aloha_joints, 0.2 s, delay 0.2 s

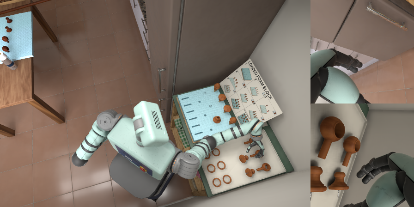R joints 48 11 49 78 -24 -135 56, 378 -546 953, -69 4 -73, 9 -99 -14, 46, tips 12 10 104, 20 69 105, 6 68 105. L joints -57 17 0 109 6 0 -6, 84 383 693, 17 29 -94, -98 8 -16, 81, tips 13 10 103, 18 -89 104, 3 -90 105. Torso joints 286. Base. Camera -127 -209 2216, 33 26 -91, 56 -83 -3
[-0.999, 0.302, 0.001, 1.901, 0.104, -0.006, -0.101, 1.00, 0.013, 0.010, 0.103, 0.018, -0.089, 0.104, 0.003, -0.090, 0.105, 0.834, 0.200, 0.859, 1.359, -0.415, -2.349, 0.981, 0.57, 0.012, 0.010, 0.104, 0.020, 0.069, 0.105, 0.006, 0.068, 0.105, 0.286, 0.000, 0.000, 0.000]

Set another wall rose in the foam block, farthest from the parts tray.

[-0.999, 0.302, 0.001, 1.901, 0.104, -0.006, -0.101, 1.00, 0.013, 0.010, 0.103, 0.018, -0.089, 0.104, 0.003, -0.090, 0.105, 0.885, 0.248, 0.986, 1.283, -0.458, -2.375, 1.107, 0.58, 0.012, 0.009, 0.104, 0.020, 0.069, 0.105, 0.006, 0.069, 0.105, 0.286, 0.000, 0.000, 0.000]
